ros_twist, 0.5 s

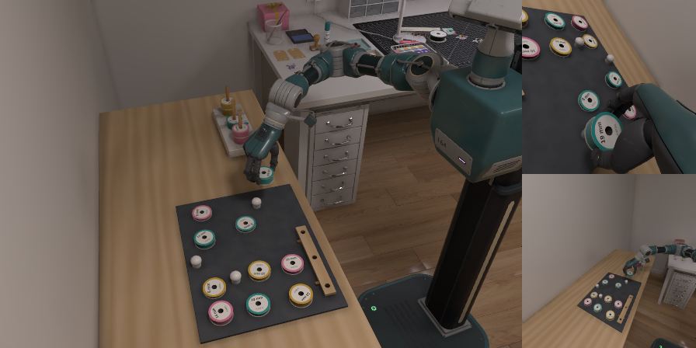R 502 -226 123, 1 1 -100, 90 44 1, 48, tips 15 14 124, 24 77 126, 6 78 126, -10 42 56, -22 42 51. Base. Camera 825 700 948, -25 -72 -64, -94 34 -3

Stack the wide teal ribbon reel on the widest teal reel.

twist: {linear: {x: -0.017, y: -0.223, z: 0.064}, angular: {x: 0.00, y: 0.00, z: -0.36}}
gripper: {position: 0.034}
thumb: {thumb_x: 0.000, thumb_y: 0.000, thumb_z: 0.000}
index: {index_x: 0.000, index_y: 0.000, index_z: 0.000}
middle: {middle_x: 0.000, middle_y: 0.000, middle_z: 0.000}
ring: {ring_x: 0.000, ring_y: 0.000, ring_z: 0.000}
little: {little_x: 0.000, little_y: 0.000, little_z: 0.000}
cmd_vel: {linear: {x: 0.000, y: 0.000}, angular: {z: 0.000}}
